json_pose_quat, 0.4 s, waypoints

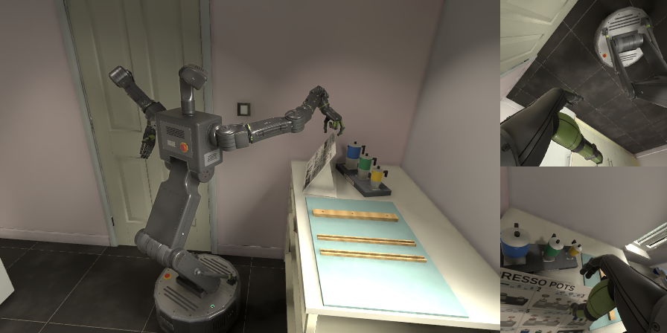R 584 -502 299, 0 0 -100, 3 -100 0, 58, tips 15 11 124, 24 84 125, 7 84 125, -10 40 66, -21 39 60. L 25 380 161, -88 -37 -29, -21 -25 94, 96, tips 15 12 123, 21 -106 124, 4 -106 125, -13 -107 122, -28 -104 102. Base. Camera -913 -990 785, 75 51 -42, 57 -82 2
{"right": {"position": [0.584, -0.502, 0.299], "rotation": [0.001, -1.000, -0.017, -0.002], "gripper": 0.058, "thumb": [0.015, 0.011, 0.124], "index": [0.024, 0.084, 0.125], "middle": [0.007, 0.084, 0.125], "ring": [-0.010, 0.040, 0.066], "little": [-0.021, 0.039, 0.060]}, "left": {"position": [0.025, 0.380, 0.161], "rotation": [0.468, 0.702, -0.394, -0.366], "gripper": 0.096, "thumb": [0.015, 0.012, 0.123], "index": [0.021, -0.106, 0.124], "middle": [0.004, -0.106, 0.125], "ring": [-0.013, -0.107, 0.122], "little": [-0.028, -0.104, 0.102]}, "base": [0.000, 0.000, 0.000]}

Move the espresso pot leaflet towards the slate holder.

{"right": {"position": [0.525, -0.481, 0.308], "gripper": 0.060, "thumb": [0.015, 0.009, 0.124], "index": [0.024, 0.085, 0.125], "middle": [0.006, 0.085, 0.125]}, "left": {"position": [0.024, 0.379, 0.162]}}
